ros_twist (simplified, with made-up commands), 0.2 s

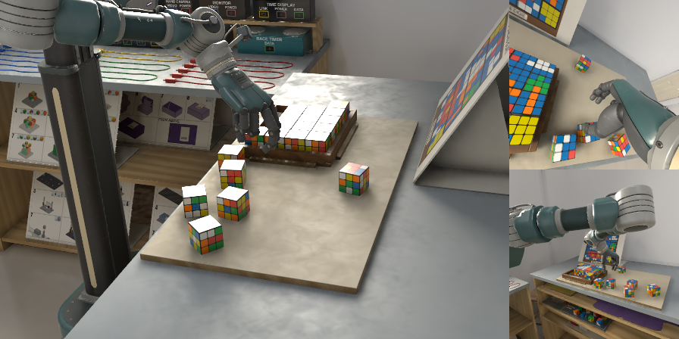R 473 -245 97, 0 0 -100, 95 -32 0, 50, tips 15 14 125, 24 79 126, 6 80 126, -10 40 66, -22 40 59. Base. Camera 942 -1360 657, -35 82 -46, 93 36 -6

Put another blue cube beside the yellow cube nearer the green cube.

twist: {linear: {x: 0.004, y: -0.259, z: -0.002}, angular: {x: 0.03, y: 0.01, z: -0.37}}
gripper: {position: 0.051}
thumb: {thumb_x: 0.000, thumb_y: 0.000, thumb_z: 0.000}
index: {index_x: 0.000, index_y: 0.000, index_z: 0.000}
middle: {middle_x: 0.000, middle_y: 0.000, middle_z: 0.000}
ring: {ring_x: 0.000, ring_y: 0.000, ring_z: 0.000}
little: {little_x: 0.000, little_y: 0.000, little_z: 0.000}
cmd_vel: {linear: {x: 0.000, y: 0.000}, angular: {z: 0.00}}
